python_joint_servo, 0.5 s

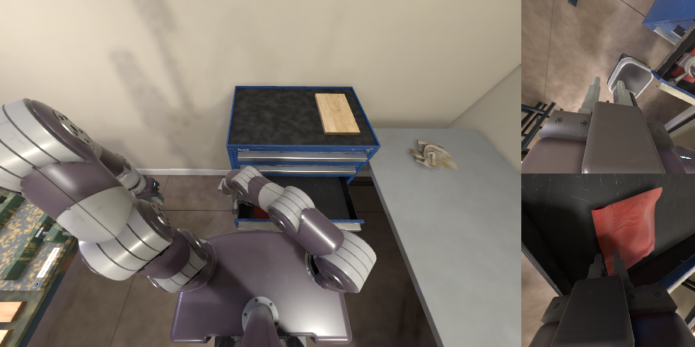R joints -47 81 16 54 -25 54 66, 383 42 659, 0 -50 -87, 0 -87 50, 20. L joints 44 7 22 122 0 29 -30, 271 392 945, 1 0 -100, 25 -97 0, 30. Torso joints 684. Base. Head 0 57. Camera 11 2 1546, 54 0 -84, 0 -100 0
right.servo_j([-0.813, 1.421, 0.287, 0.936, -0.436, 0.943, 1.152])
right.gripper.move(0.020)
left.servo_j([0.768, 0.114, 0.389, 2.121, 0.005, 0.508, -0.517])
left.gripper.move(0.030)
torso.move(0.684)
base.move(0.000, 0.000, 0.000)
head.move(0.001, 1.002)

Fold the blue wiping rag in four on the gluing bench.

right.servo_j([-0.778, 1.218, 0.177, 1.345, -0.422, 0.740, 1.138])
left.servo_j([0.768, 0.121, 0.377, 2.129, 0.006, 0.504, -0.517])
head.move(0.003, 1.001)
